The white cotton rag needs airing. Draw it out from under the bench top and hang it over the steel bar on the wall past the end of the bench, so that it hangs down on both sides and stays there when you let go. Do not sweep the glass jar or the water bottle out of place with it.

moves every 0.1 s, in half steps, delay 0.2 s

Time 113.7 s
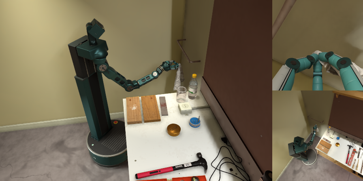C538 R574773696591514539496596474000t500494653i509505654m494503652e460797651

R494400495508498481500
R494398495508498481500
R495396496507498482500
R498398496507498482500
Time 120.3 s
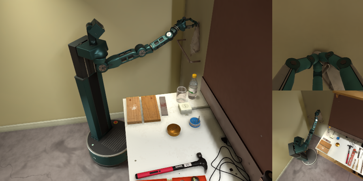C538 R607678691598500521509589456000t500494653i509505654m494503652e492714656

R504564501499488494500
R501568506498490493500
R498570509495494491500
R494570510495496491500
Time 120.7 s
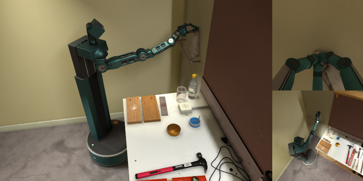C538 R608690692596497529516589457000t500494653i509505654m494503652e494724654

R491570511496494492500
R485568511498492493500
R481566507499492494500
R472564508501492493500
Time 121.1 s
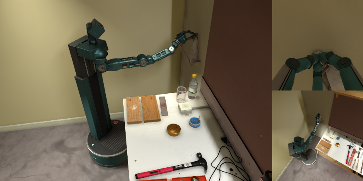C538 R606705694594492534524587456000t500494653i509505654m494503652e493739653

R464556506503492490500
R452548504505490488500
R442540501503492487500
R437532497505494488500
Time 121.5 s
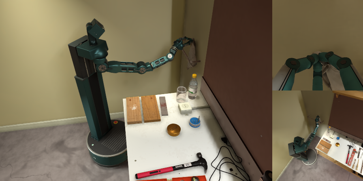C538 R599718696591485539532586459000t500494653i509505654m494503652e489757652

R434524497505494491500
R433520496504496493500
R433520493505498494500
R435524493
